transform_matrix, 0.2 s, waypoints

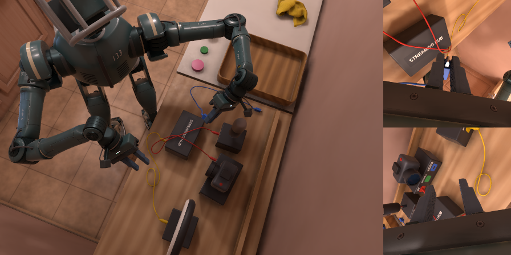R 509 23 242, 56 43 -71, 5 -87 -49, 38. L 431 310 238, 20 -62 -76, 12 -75 65, 11. Base. Camera 724 80 1171, -29 16 -94, 34 94 5
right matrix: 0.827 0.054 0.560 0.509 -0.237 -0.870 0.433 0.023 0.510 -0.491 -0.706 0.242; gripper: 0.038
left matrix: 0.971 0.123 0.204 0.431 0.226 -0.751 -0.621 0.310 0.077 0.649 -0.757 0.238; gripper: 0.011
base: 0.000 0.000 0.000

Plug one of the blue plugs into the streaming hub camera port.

right matrix: 0.818 0.172 0.549 0.490 -0.165 -0.844 0.511 0.073 0.551 -0.508 -0.662 0.245
left matrix: 0.981 0.027 0.193 0.454 0.159 -0.685 -0.711 0.262 0.112 0.728 -0.676 0.238; gripper: 0.000
